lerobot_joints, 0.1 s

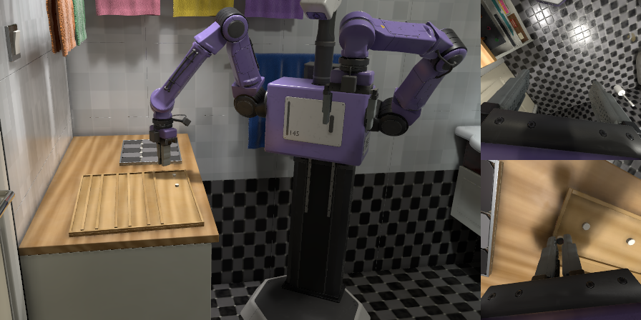R joints 159 1 -47 130 37 -43 -31, 298 -468 52, 1 1 -100, 40 92 1, 11. L joints 152 28 49 84 0 -116 77, 486 172 317, 0 0 -100, 0 100 0, 94. Torso joints 653. Base. Camera 1621 366 597, -87 -36 -33, -39 92 3
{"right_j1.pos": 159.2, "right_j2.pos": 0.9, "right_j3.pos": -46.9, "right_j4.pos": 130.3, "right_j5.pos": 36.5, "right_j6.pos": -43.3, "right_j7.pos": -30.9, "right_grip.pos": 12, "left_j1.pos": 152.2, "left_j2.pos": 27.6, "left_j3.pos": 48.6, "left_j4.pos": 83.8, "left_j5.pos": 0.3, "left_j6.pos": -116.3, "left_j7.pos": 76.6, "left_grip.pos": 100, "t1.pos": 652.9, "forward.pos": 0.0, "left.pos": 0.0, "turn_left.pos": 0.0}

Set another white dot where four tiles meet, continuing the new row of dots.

{"right_j1.pos": 160.8, "right_j2.pos": 6.4, "right_j3.pos": -57.8, "right_j4.pos": 129.4, "right_j5.pos": 32.9, "right_j6.pos": -42.8, "right_j7.pos": -40.1, "right_grip.pos": 7, "left_j1.pos": 152.1, "left_j2.pos": 27.6, "left_j3.pos": 48.6, "left_j4.pos": 83.7, "left_j5.pos": 0.3, "left_j6.pos": -116.4, "left_j7.pos": 76.6, "left_grip.pos": 100, "t1.pos": 652.6, "forward.pos": -0.2, "left.pos": 0.0, "turn_left.pos": 0.0}
